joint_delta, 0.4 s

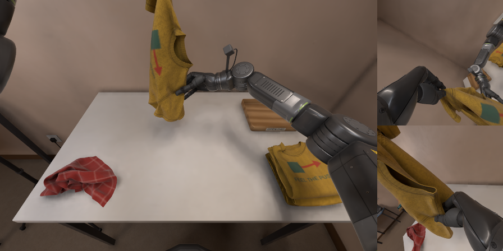R joints 80 23 -73 61 137 -50 13, 591 36 1025, -47 82 -31, 88 47 -9, 0, tips 15 41 126, 22 52 126, 5 50 127, -13 47 122, -27 49 109. L joints 116 17 -59 39 116 -78 -57, 617 66 1322, 39 -36 -85, -3 91 -41, 0, tips 17 -40 124, 22 -53 126, 4 -46 125, -12 -47 121, -28 -49 110. Torso joints 258. Base. Head 0 42. Camera 113 0 1348, 69 0 -72, 0 -100 0

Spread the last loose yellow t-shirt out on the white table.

R500498500498500500500500t505546474i497473486m500485492r500500500l500500500 L500500500500500500500501t505460476i496527486m501510493r500500500l500500500 B500500500 E499500
